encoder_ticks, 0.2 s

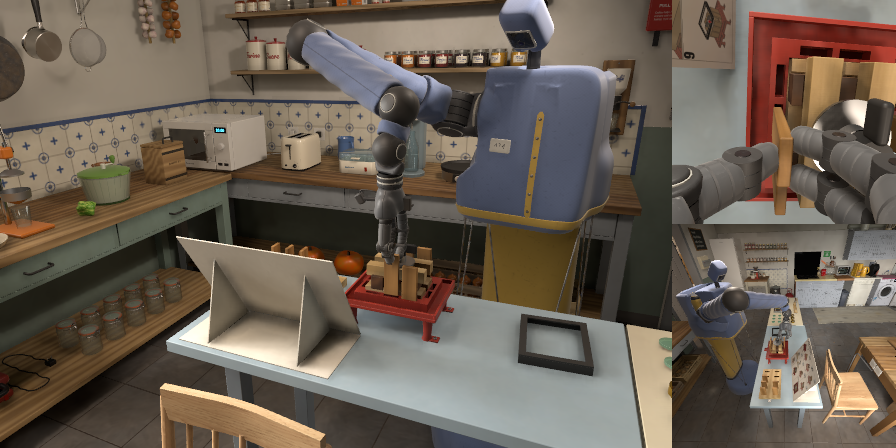R joints 120 30 -120 113 -69 23 -21, 678 -134 1048, -9 -2 -100, -98 -18 10, 4, tips 0 -13 176, 15 13 177, -15 13 177. Torso joints 710. Base. Camera 1665 417 1520, -76 -55 -33, -58 81 -3
3412,2389,683,3335,1258,2309,1804,4,0,-13,176,15,13,177,-15,13,177,710,0,0,2048

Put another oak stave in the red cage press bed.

3397,2390,680,3336,1264,2295,1805,0,0,15,160,15,-8,168,-15,-9,168,710,0,0,2048
